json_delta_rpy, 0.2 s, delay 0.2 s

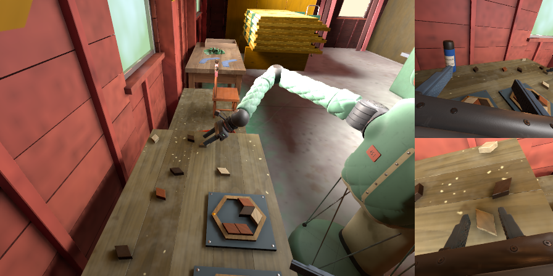R 826 -279 41, 79 1 -62, 1 -100 0, 53. L 699 444 239, 85 -51 -11, -52 -84 -12, 110. Base. Camera 857 552 657, -4 -81 -59, -100 3 3

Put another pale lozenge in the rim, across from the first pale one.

{"right": {"position": {"x": 1.8, "y": -0.2, "z": -5.0}, "rotation": {"roll": 0.0, "pitch": 0.0, "yaw": -0.6}}, "left": {"position": {"x": -0.4, "y": -0.1, "z": 0.3}}}
